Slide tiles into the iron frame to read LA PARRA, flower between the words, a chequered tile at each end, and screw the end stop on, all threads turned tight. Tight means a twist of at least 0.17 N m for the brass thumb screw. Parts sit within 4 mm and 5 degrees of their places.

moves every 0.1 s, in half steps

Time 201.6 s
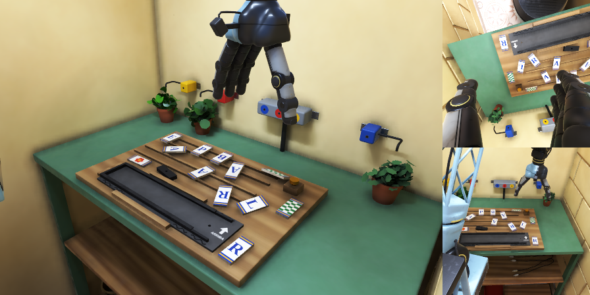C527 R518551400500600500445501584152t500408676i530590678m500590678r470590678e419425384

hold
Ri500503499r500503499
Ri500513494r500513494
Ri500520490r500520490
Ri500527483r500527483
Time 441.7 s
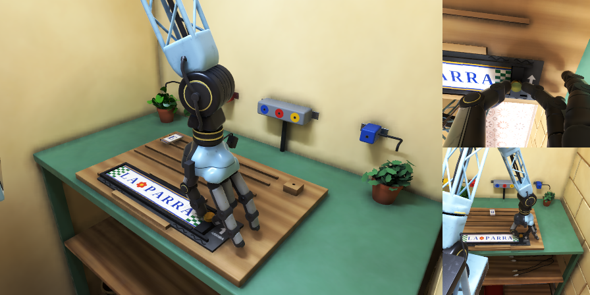C527 R495613392500600500573500432019t500478676i530597675m500520678r470599676e441443409

R500498500500612500500
R500498500500610500500
R498498500500608500500e486524564
R498498500498606500500
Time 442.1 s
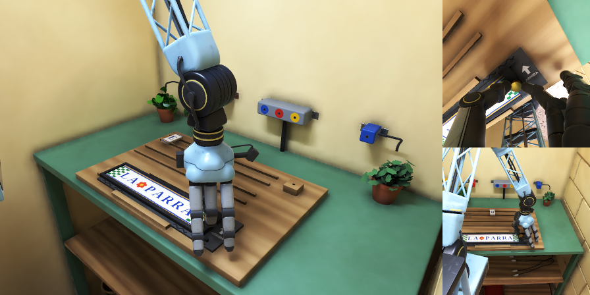C527 R494613392500600500503500400019t500478676i530595676m500520678r470606672e439447421

R498498500498604500500
R500498500500602500500
R500498500500600500500
R500498500500598500500
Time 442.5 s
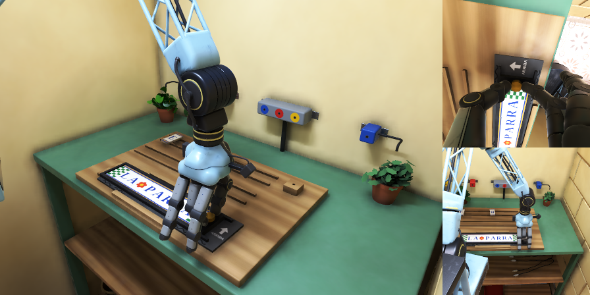C527 R494613392499600500435500424019t500478676i530595676m500520678r470606671e437453433

R500498500498596500500
R498498500498594500500e488532553
R498498500500594500500
R500498500500594500500
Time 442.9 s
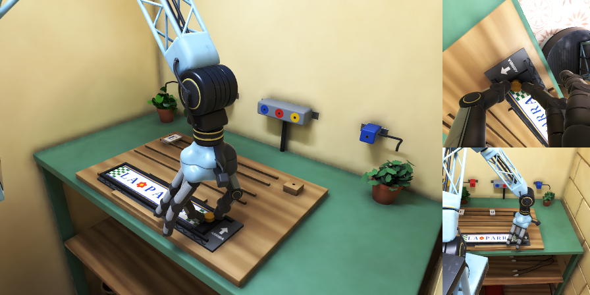C527 R494613392499600500402499483019t500478676i530595676m500520678r470606671e435459443

R500498500500594500500e488534545
R500498500498590500500t500507498m500489496r500501499
R500498500500578500500t500502499m500497499
R500498500500562500500t500499500m500501500r500501500
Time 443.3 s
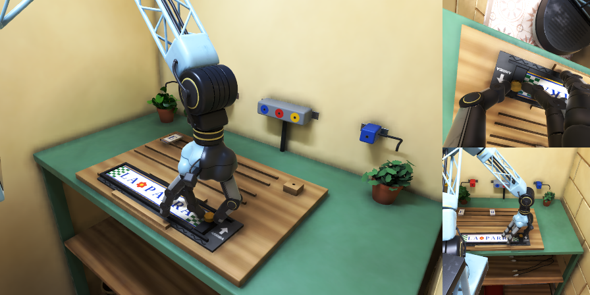C527 R494613392499600500410500544020t500477676i530595676m500520678r470604673e434466451

R500498500500536500500
Rt500499500
Rm500501500
Rt500497500m500503500r500499501
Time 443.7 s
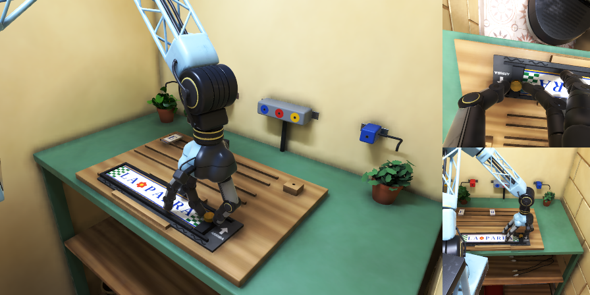C527 R494613392499600500419500558023t500476676i530595676m500522678r470606671e433467452

Rt500496500m500504500
Ri500504498m500503500r500502499
Ri500515492r500510493
R498500500500490500500i500517491r500508495
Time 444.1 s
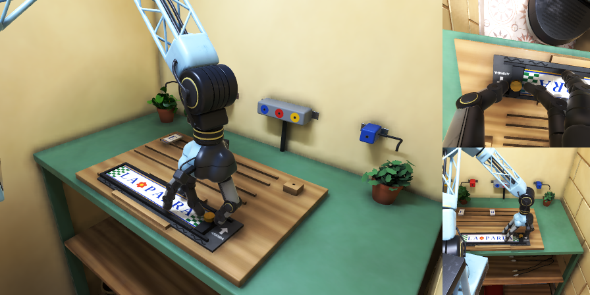C527 R494613392499600500418500558030t500472676i530600673m500526678r470609670e433467452

R498500500500468500500i500516490r500512491
R500498498500444500500i500514490r500511491e503484483
R502498498500424500500i500512491r500508493
R500500500500414500500r500505495
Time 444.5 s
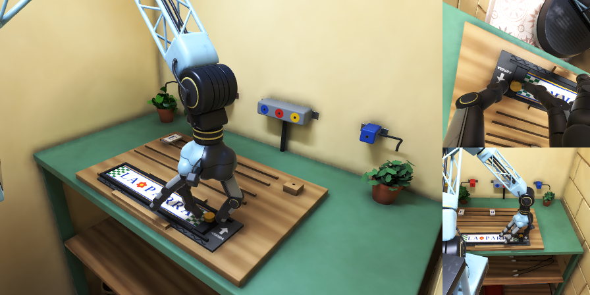C527 R494613392499600500403499526030t500472676i530620661m500526678r470621661e434464449

R500500500500408500500i500504497r500505496
R500500500500406500500r500503497
R500498500500406500500r500504496
R500498500500404500500e508470456
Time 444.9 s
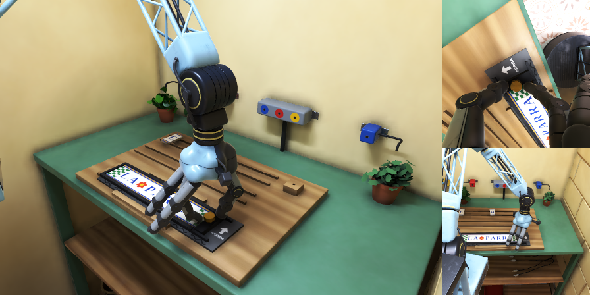C527 R494613392499600500408499460030t500472676i530624658m500526678r470623658e436457440

R500500498500402500500i500501499
R500500500500402500500
R500500498500400500500
R500498500502398500500
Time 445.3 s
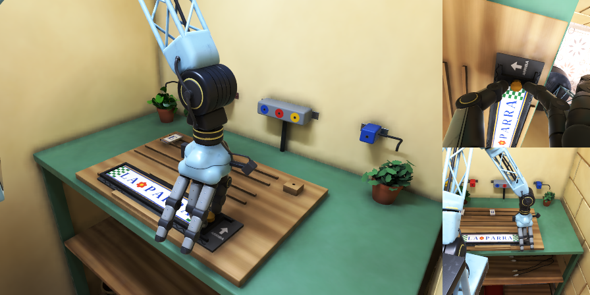C527 R494613392500600499456499410030t500472676i530623658m500526678r470625657e437451429

R500500500502396500500i500502498
R500498500500394500500
R500498500500392500500
R498500500500390500500e511482449
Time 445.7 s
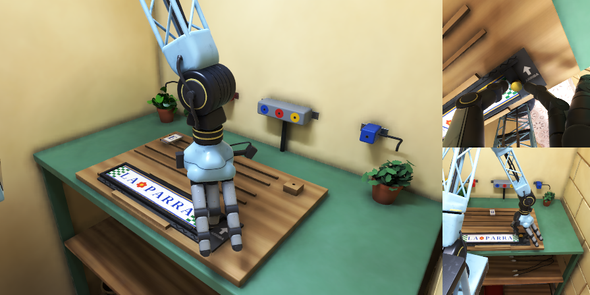C527 R494613392500600500531500405030t500472676i530623659m500526678r470625657e439446417

R500500498500388500500
R498500500500386502500
R500498500500384502500
R502498500500382500500
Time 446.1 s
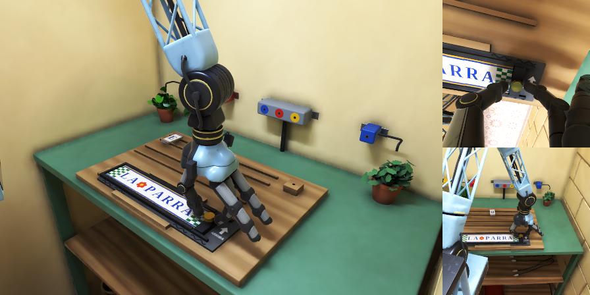C527 R494613392500600499591500457030t500472676i530623659m500526678r470625657e441442406

R500500500502382500500
R498500500500380500500
R500500498500378500500
R500500500500378502500
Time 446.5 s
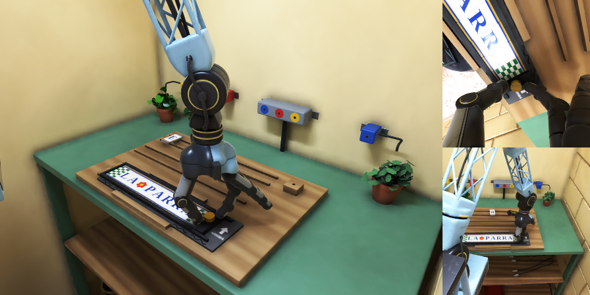C527 R495613392501600499591500542030t500472676i530623659m500526678r470625657e443440394

R500500498500378502500
R502500498500378500500
R500500500502378500500
R500500500502378502500
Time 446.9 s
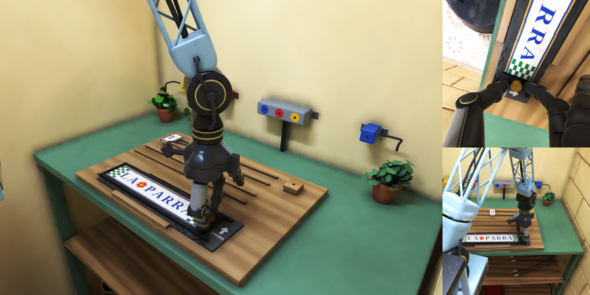C527 R495613392501600500526500597030t500472676i530623659m500526678r470625657e445440383

R500500500500378502500
R500500500500378500500e507504452
R500500500500378500500
R500500500500378500500
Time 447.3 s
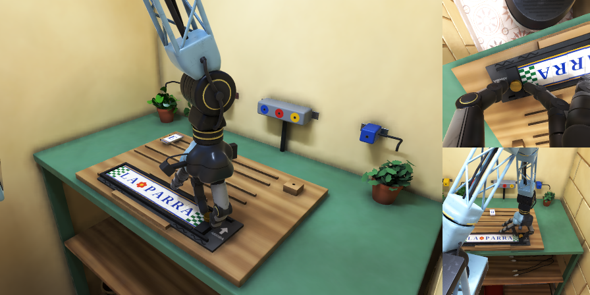C527 R495613393500600499442501581030t500472676i530623659m500526678r470625657e447441372

R500500500502378500500
R500500500502380500500
R500500498500384500500t500501500i500502498m500499500
R500500500500388500500t500504499i500501499m500495499r500498502
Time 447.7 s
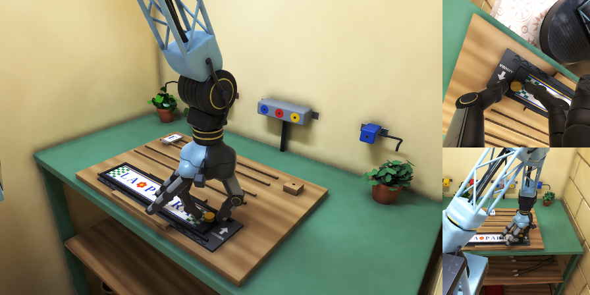C527 R495613392501600500400501508030t500472676i530623659m500526678r470625657e449443359

R500500502500394500500t500503500i500502498m500498500r500501500
R500500500500410500500t500501500m500499500
R500502500500440502500t500504499i500501499m500495499r500497502e508520447
R498500500500492500500t500502500i500503497m500499500r500499500
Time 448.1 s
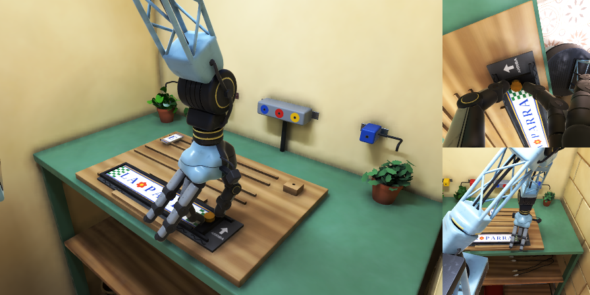C527 R495613393500600499415500447024t500475676i530621660m500522678r470623659e450447348

R500500500502542500500t500505500m500496500
R498498502502578500500t500502499i500503497m500496499r500504496
R500500500500598500500t500506497i500499500m500489496r500501499
R500500498500608500500t500510496i500495504m500483493r500497502
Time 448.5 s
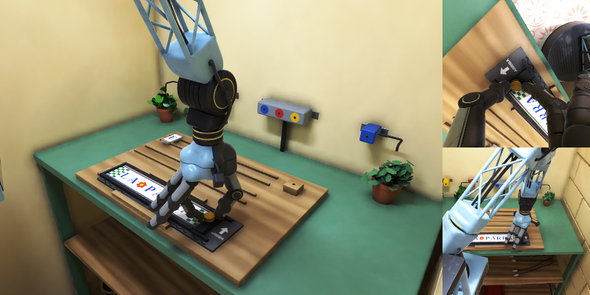C527 R495613392500600500400500490020t500477675i530619662m500520677r470618663e449445354

R500500500500612500500i500494505m500485494r500495504
R500498500500614500500t500510497i500495504m500485495r500495504
R500498500498616500500i500496503r500497502
R500498500498618500500r500498501
